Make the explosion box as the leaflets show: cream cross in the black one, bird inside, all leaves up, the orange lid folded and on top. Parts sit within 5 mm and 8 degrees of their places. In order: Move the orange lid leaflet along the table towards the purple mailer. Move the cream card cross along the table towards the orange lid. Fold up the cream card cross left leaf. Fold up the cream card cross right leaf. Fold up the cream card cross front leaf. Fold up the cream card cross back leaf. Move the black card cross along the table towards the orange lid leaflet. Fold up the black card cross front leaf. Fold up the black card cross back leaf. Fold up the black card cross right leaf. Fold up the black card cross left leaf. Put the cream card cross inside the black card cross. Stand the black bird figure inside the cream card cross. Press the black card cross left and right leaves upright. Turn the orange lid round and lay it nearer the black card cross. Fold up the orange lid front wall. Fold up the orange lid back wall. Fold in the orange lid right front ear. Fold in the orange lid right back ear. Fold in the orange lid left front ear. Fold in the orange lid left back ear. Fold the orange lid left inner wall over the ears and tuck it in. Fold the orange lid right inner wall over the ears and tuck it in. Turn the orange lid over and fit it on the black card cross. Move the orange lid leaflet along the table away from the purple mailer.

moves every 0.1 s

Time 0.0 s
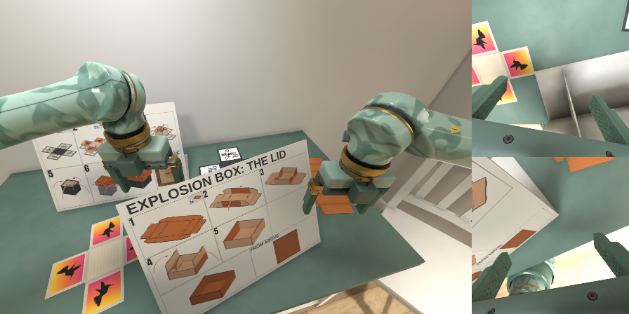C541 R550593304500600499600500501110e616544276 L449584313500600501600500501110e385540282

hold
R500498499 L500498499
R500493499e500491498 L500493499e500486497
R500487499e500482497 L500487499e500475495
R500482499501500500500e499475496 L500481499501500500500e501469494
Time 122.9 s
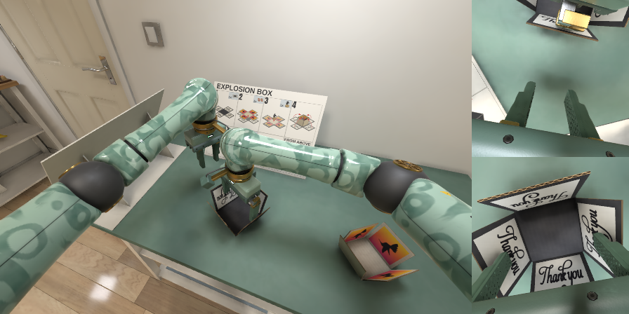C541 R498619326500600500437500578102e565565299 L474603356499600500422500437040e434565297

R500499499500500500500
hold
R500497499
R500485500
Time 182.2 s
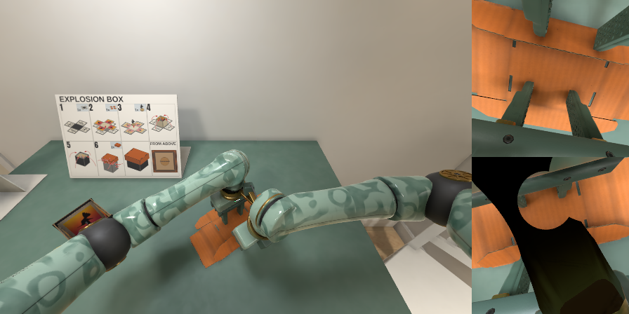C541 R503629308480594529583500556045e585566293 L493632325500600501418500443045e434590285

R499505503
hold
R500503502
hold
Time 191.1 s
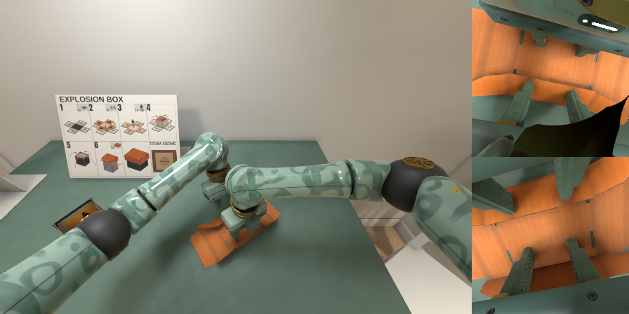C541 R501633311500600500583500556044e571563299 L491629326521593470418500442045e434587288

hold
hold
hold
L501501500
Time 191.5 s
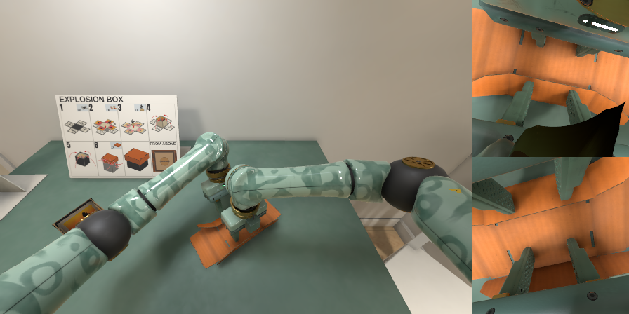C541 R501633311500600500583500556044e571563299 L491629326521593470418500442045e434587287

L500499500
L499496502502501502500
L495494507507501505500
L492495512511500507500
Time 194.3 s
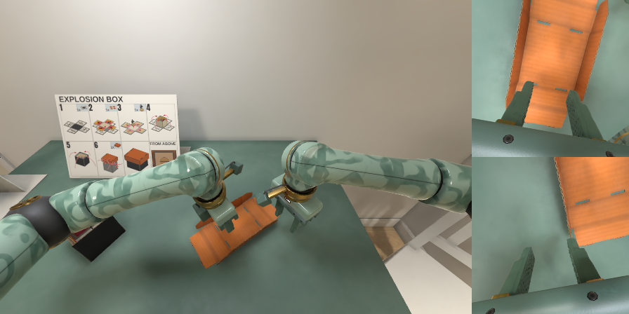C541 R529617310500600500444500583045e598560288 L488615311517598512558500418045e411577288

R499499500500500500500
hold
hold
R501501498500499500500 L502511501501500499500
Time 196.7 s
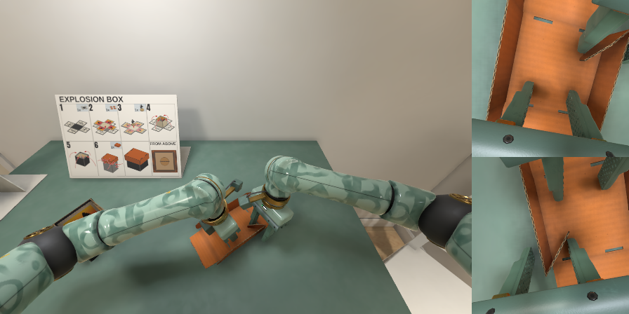C541 R512632311479597485442500582045e589575288 L490631314521596516559501419045e412590280

hold
R500500500
R500500500500500500460
R500499500500500500460
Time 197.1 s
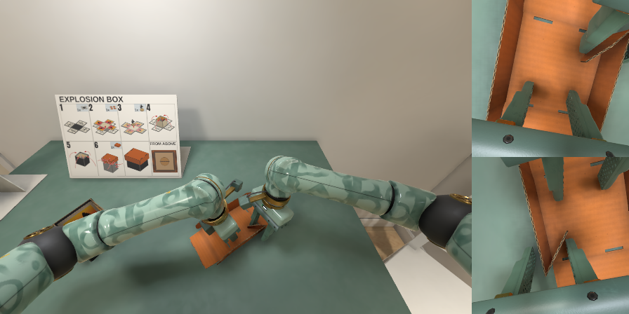C541 R512632311479597485442500582025e589575288 L490631314521596516559501419045e412590280

R500499500500500500460
hold
hold
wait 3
R500500500500499500540
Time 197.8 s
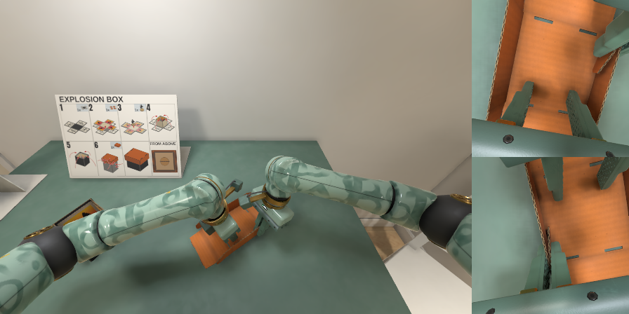C541 R512632311478597485443500582005e589575288 L490631314521596516559501419045e412590280

hold
hold
hold
R500495501500500499500
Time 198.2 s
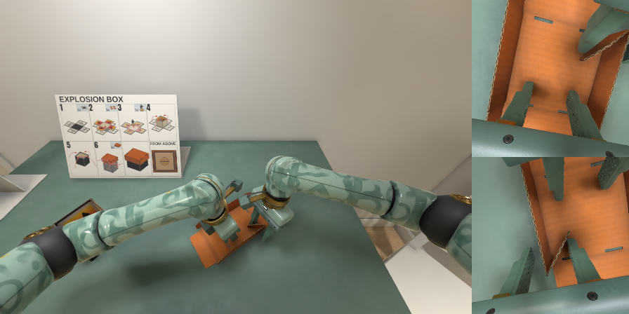C541 R512632311478597485442500582045e589575288 L490631314521596516559501419045e412590280

R501475502502500497500
R501460507503500495500
R495470525504500494500
R488490542504500494500
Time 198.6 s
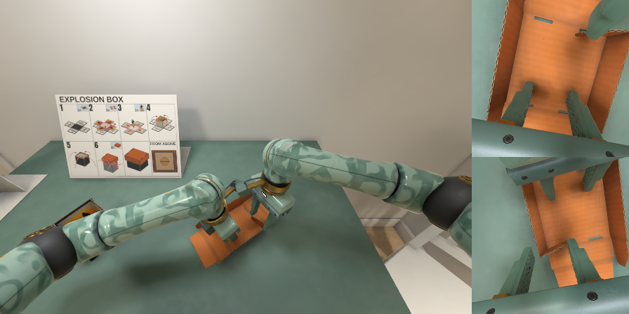C541 R512620316484598490442499582045e586566293 L490631314521596516559501419045e412590281

R484500551504500493500
R484500553505500493500
R483500552505500493500
R484500551505500494500
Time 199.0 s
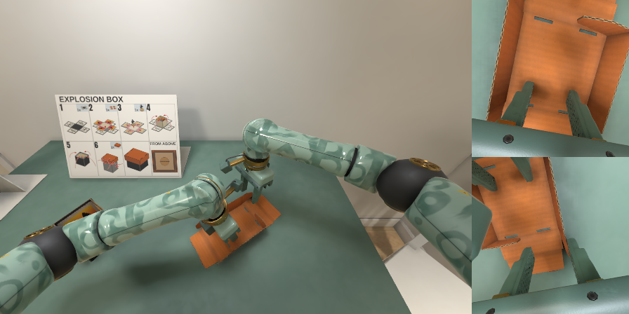C541 R505620337494600495442501581045e567563299 L490631314521597516559501419045e412590280

R487501544505500495500
R491505533505500496500
R495521518
R499534505
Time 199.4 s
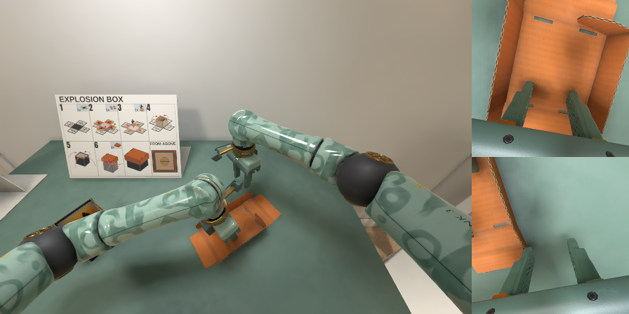C541 R501624351500600499442500581045e551562300 L490631314521596516559501419045e412590280

R507527493
R513513485
R514505480498500503500
R509505477495500507500
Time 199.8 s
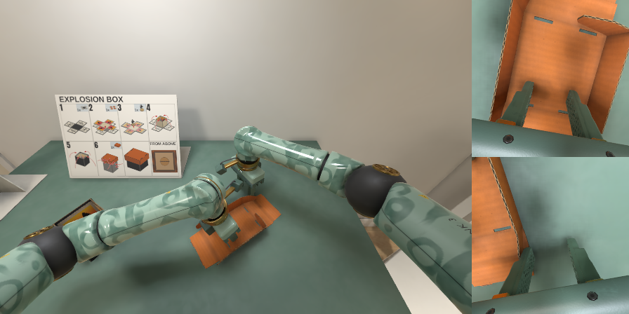C541 R504631346498600499442499581044e559568298 L490631314521596516559501419045e412590280

R500503475493500510500
R491501474492500511500
R480499476492500511500
R475500479492500509500
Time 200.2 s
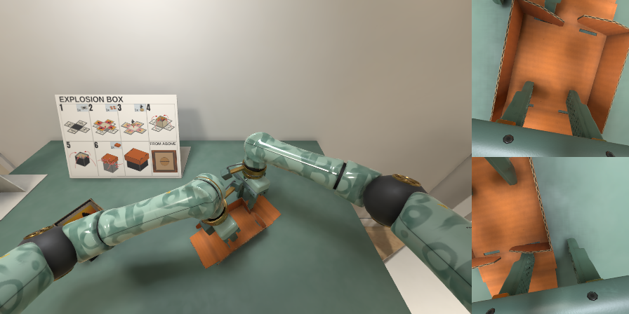C541 R501632335483598489442499582045e567572296 L490631314521597516559501419045e412590280

R482500488495500505500
hold
hold
hold
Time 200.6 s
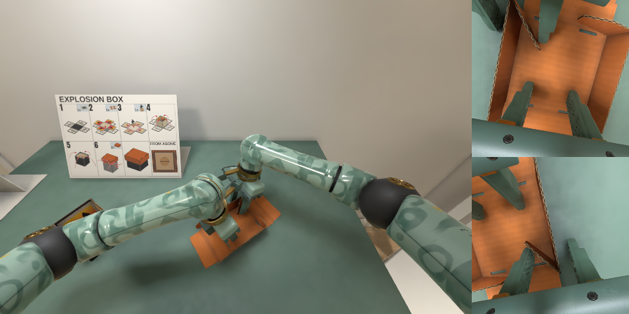C541 R497632332479597485442500582045e565573296 L490631314521596516559501419045e412590280

hold
hold
R501500501
hold
hold
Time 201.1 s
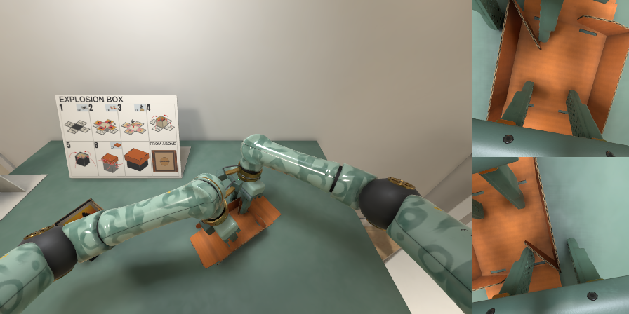C541 R497632332479597485442500582045e565573296 L490631314521596516559501419045e412590280

R500500500500500500460
R500500500500500500460
R499500500500500500460
R499500500500500500484
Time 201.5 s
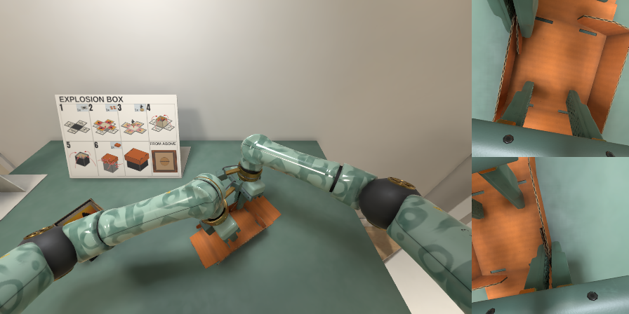C541 R497632332479597485442500582005e565573296 L490631314521596516559501419045e412590280

hold
hold
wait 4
R500501500500500500540
hold
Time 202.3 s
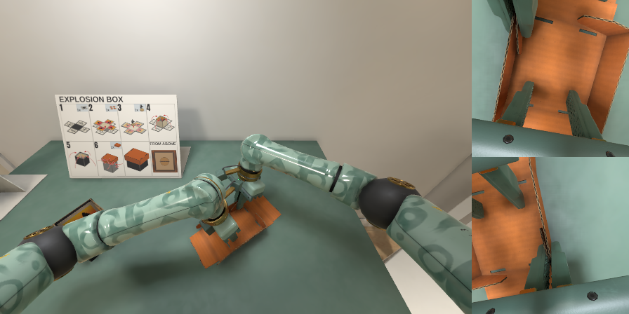C541 R497632332479597485442500581018e565573296 L490631313521597516559501419045e412590280

hold
hold
R500494501
R502475502502500498500 L499503499
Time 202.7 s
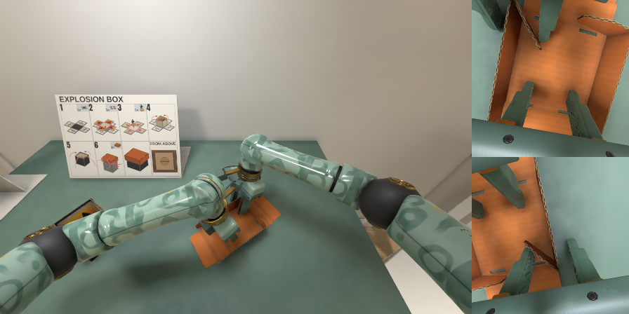C541 R497631332479597485442500581044e565573296 L490631314521596516559501419045e412590280

R504460499503500496500 L499497499
R508471486501500498500 L498481498
R511491474499500501500 L498466494499500501500
R512507470498500503500 L501468479497500504500
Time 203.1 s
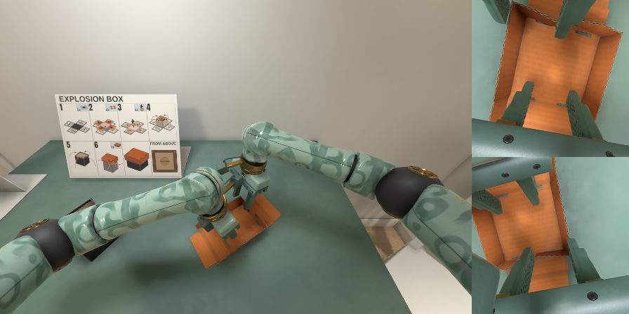C541 R500620327481597487442499581044e573567297 L490624312520597515559500419045e411586283

R510515474498500502500 L503478464494500508500
R506525485498500501500 L504488454492500511500
R502531495 L506494450491500512500
R500527499 L509500450492500511500e527485515
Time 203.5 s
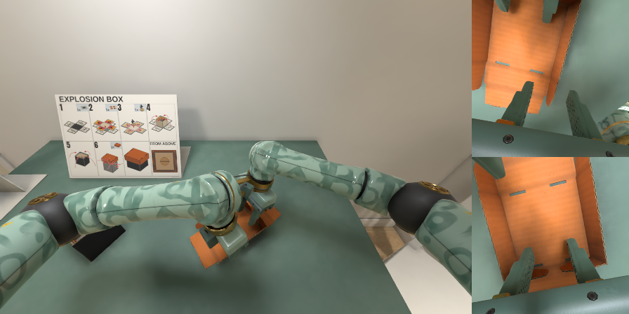C541 R503630321479597485442500582044e577574293 L492618295508600506559500419045e417576291

R500516499 L510503458494500508500e527492510
R501507499 L506502474496500505500e517496505
R501507499 L502505491
L500521500
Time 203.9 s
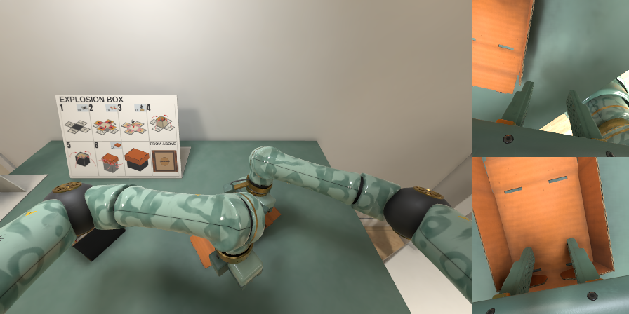C541 R503633321479597485442500582044e576575293 L495620284500600500559500420045e424574293

L498533502
L492526508
L487512516501500499500
L488504521503500496500e480510489
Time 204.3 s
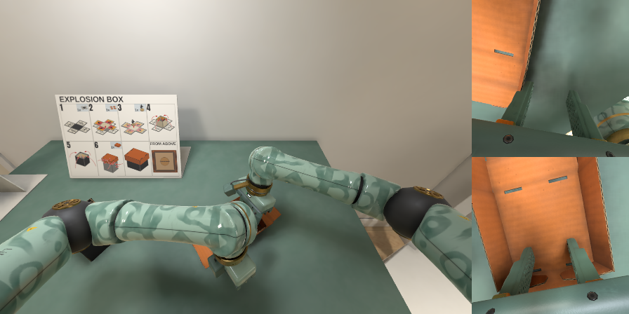C541 R503632321479597485442500582044e576575293 L492630287500600500559500419045e420582289

L491504523505500493500e479514486
L499502525507500491500e484515486
L509501526508500490500
L520500525508500489500
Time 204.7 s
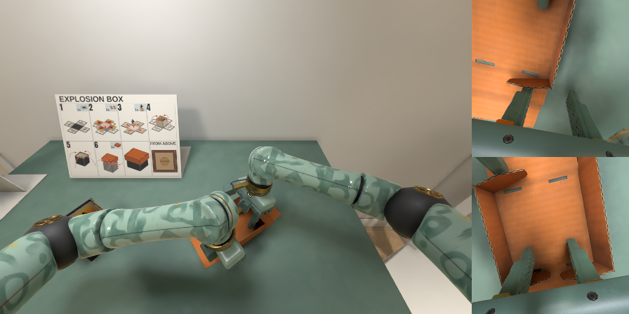C541 R503632321479597485442500582044e577575293 L491630297512599509559500419045e414587283

L524499521507500490500
L517499512
L507499504502500498500
hold
